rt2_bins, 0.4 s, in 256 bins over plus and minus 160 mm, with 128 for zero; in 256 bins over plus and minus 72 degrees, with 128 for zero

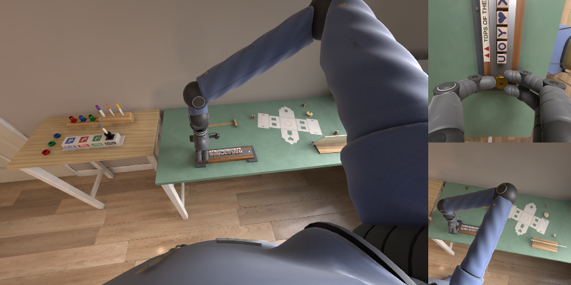R 586 -16 830, 0 0 -100, -100 7 0, 14, tips 0 -19 158, 15 16 159, -15 19 160. Base. Camera 132 -14 1502, 62 -8 -78, -14 -99 0

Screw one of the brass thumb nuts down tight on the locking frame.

0 128 127 128 127 128 53 255 128 133 127 128 124 126 128 123 127 128 128 128
